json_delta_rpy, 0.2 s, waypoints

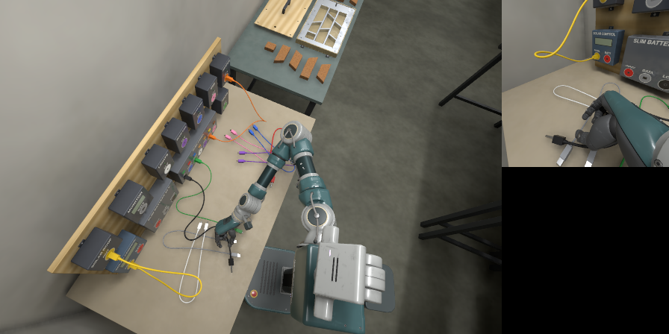R 349 -84 90, -14 61 -78, 97 24 1, 12, tips 15 28 125, 15 66 127, 6 44 75, -10 40 66, -22 39 60. Base. Camera 318 34 1211, -2 -40 -91, -98 -16 9

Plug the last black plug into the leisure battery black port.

{"arm": {"position": {"x": -14.6, "y": 6.9, "z": -20.4}, "rotation": {"roll": -0.4, "pitch": 0.1, "yaw": 1.0}, "grip": 0.13, "thumb": {"thumb_x": -0.1, "thumb_y": 0.1, "thumb_z": 0.0}, "index": {"index_x": -0.3, "index_y": 0.4, "index_z": -0.2}, "middle": {"middle_x": -0.1, "middle_y": -0.1, "middle_z": -0.1}, "ring": {"ring_x": 0.0, "ring_y": 0.0, "ring_z": 0.1}, "little": {"little_x": 0.2, "little_y": 0.0, "little_z": 0.1}}, "base": {"forward": -0.1, "left": 0.0, "turn_left": 0.0}}
